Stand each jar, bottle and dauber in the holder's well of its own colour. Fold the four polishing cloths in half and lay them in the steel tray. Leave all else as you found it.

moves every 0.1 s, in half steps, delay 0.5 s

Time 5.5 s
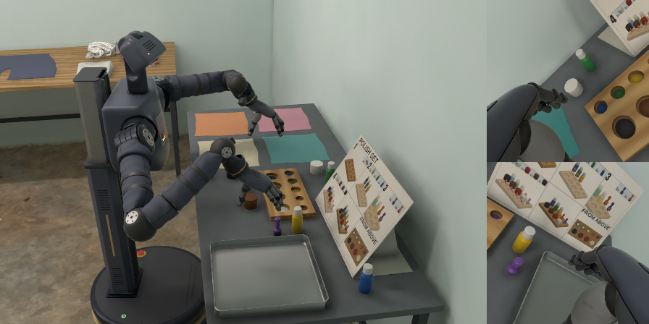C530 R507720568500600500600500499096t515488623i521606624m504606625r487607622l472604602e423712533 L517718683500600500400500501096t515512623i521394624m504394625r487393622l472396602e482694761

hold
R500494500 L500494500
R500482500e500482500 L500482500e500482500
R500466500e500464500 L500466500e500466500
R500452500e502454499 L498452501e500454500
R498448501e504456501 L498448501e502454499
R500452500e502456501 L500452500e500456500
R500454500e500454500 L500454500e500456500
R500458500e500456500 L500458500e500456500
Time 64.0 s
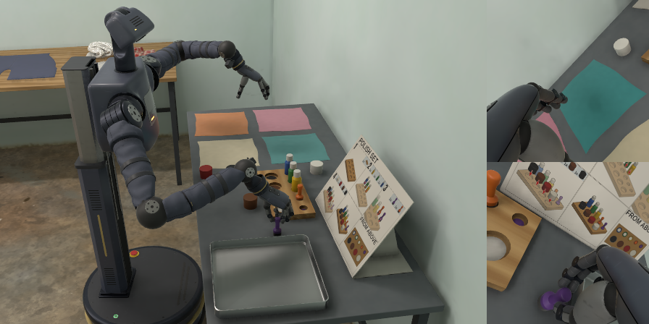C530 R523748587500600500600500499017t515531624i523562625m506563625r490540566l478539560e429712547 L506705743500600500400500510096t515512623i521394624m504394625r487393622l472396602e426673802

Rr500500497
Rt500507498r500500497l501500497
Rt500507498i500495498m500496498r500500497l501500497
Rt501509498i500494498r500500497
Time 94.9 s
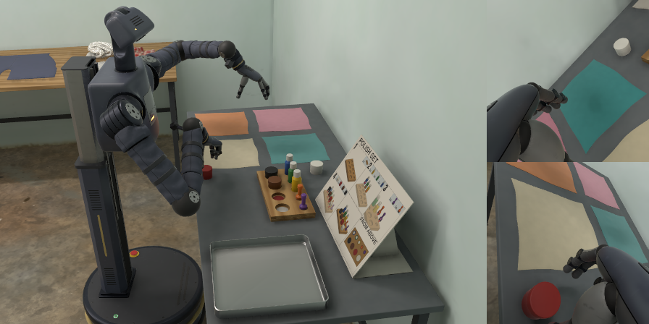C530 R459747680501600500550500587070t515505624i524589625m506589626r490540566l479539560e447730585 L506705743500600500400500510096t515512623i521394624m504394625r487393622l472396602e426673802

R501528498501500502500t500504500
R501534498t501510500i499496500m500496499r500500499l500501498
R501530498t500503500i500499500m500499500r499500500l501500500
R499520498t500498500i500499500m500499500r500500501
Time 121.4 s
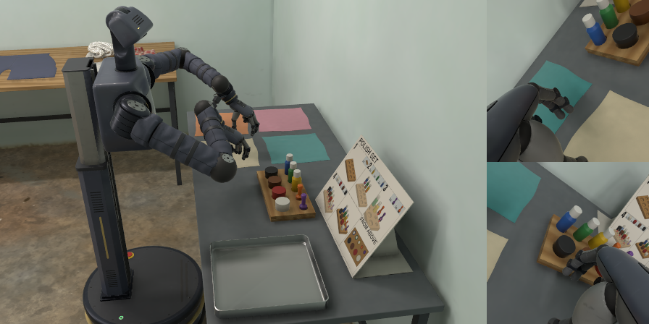C530 R486736677500600500600500497060t515509624i523584626m506584626r490540566l479539560e482705602 L493737731500600500403500525060t515491625i524416626m506416626r490460566l478461560e420681802

L502500498 B500500527
R501500496 L503500496
hold
L503498496
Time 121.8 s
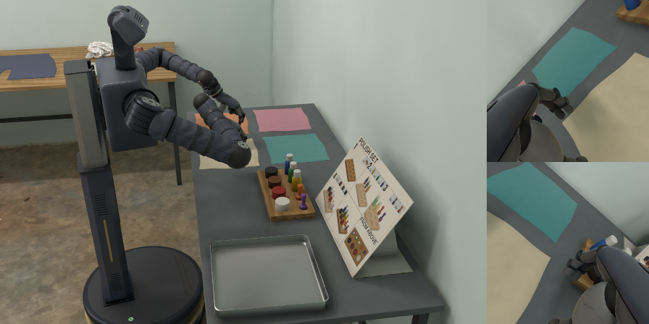C530 R482736697500600500599500516060t515509624i523584626m506584626r490540566l479539560e492705622 L479737751500600499400500505060t515491625i524416626m506416626r490460566l478461560e394681806

R500500498
hold
hold
L500500500
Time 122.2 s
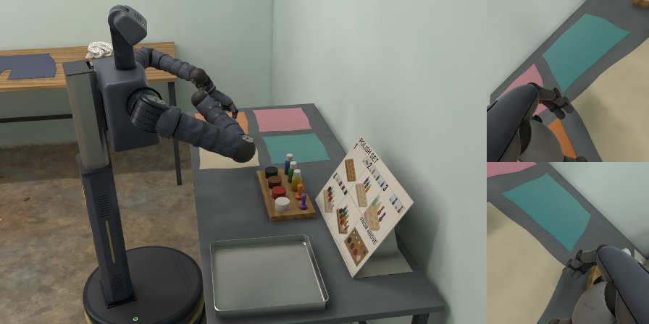C530 R480736702500600500598500521060t515509624i523584626m506584626r490540566l479539560e494705627 L475737756500600499400500500060t515491625i524416626m506416626r490460566l478461560e387681807

hold
hold
R500508500e502496498 L500508498
R500518502e504492499 L501518496
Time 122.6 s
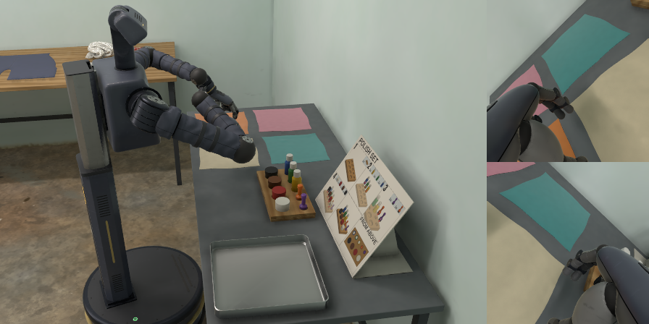C530 R481736701500600500598500521060t515509624i523584626m506584626r490540566l479539560e494705627 L475737755500600500400500500060t515491625i524416626m506416626r490460566l478461560e388681807

R500530502e505492497 L501530494
R500540502e499500496 L501536492
R500548502e493512495 L500544490
R500552502500502500500e491520495 L501548492500502500500
R500554502e489522494 L501552494
R500552502e489520492 L501550496
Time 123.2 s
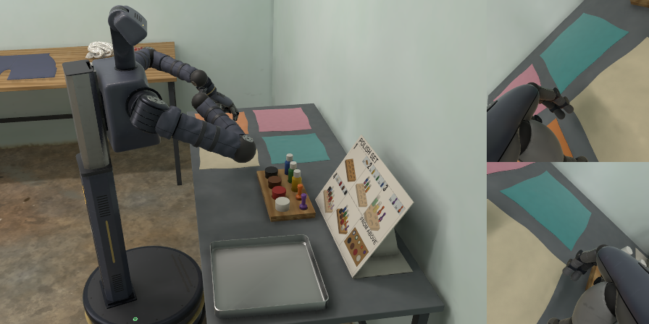C530 R480739701500600500598500521060t515509624i523584626m506584626r490540566l479539560e495704627 L475741755500600500400500500060t515491625i524416626m506416626r490460566l478461560e389683806

R500546500 L498544498
R500540498 L500538500
R498528500 L500528500
R498518500 L500518500
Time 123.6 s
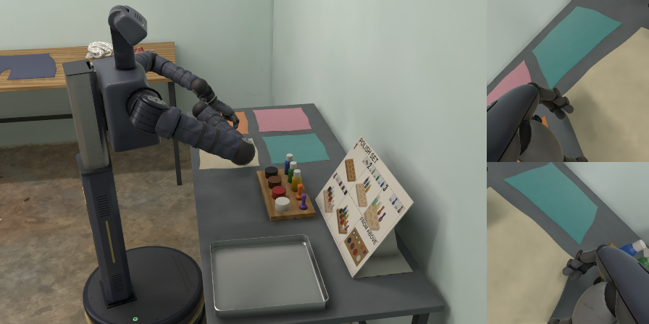C530 R480750702500600500598500520060t515509624i523584626m506584626r490540566l479539560e493708625 L476751753500600500400500501060t515491625i524416626m506416626r490460566l478461560e390687805

R500508500 L500508500
hold
R500500500
hold
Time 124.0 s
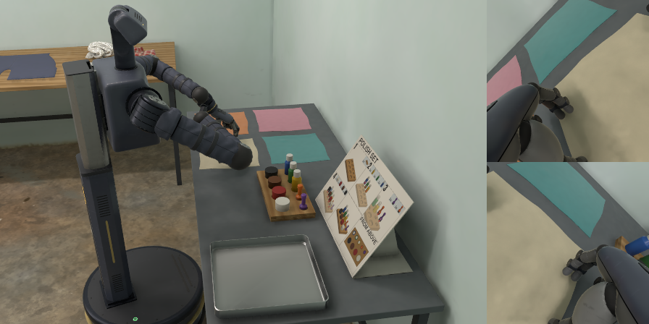C530 R481759702500600500598500520060t515509624i523584626m506584626r490540566l479539560e491711624 L476759753500600500400500501060t515491625i524416626m506416626r490460566l478461560e391691804

hold
R500502500
R500504500 L500502500
R500506500
R500506500 L500502500
R500504500 L500502500
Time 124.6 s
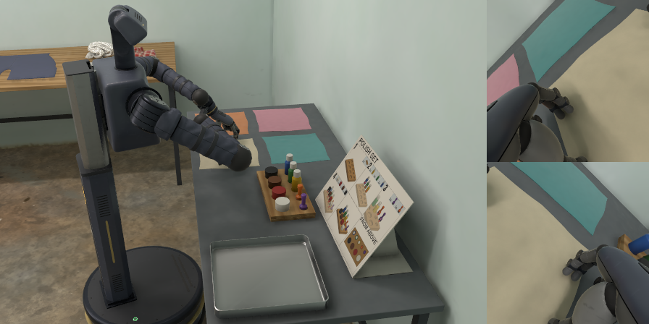C530 R480760702500600500598500520060t515509624i523584626m506584626r490540566l479539560e491711624 L476760753500600500400500501060t515491625i524416626m506416626r490460566l478461560e391692804

R500504500
R500504500 L500502500
R498504500 L500504500
hold
